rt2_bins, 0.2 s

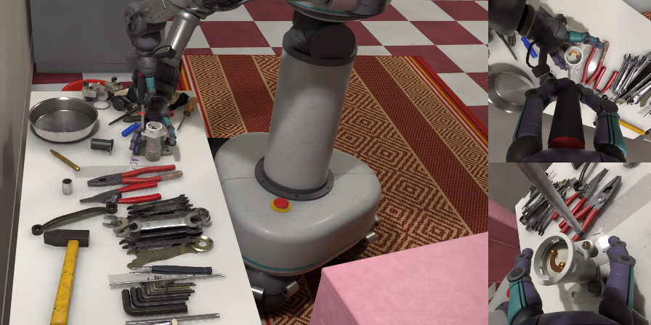R 335 7 47, 18 85 -50, 79 -42 -44, 83, tips 0 -49 96, 8 48 97, -8 48 97. L 354 -7 157, -2 -1 -100, -34 94 0, 7, tips 0 10 95, 8 -5 94, -8 -11 96. Camera 475 1153 838, -24 -78 -58, -97 21 11

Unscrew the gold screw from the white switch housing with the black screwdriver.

0 128 128 128 128 128 128 0 128 128 128 128 128 128 128 128 128 128 129 128 128 128 36 255 128 128 128 128 128 128 128 128 128
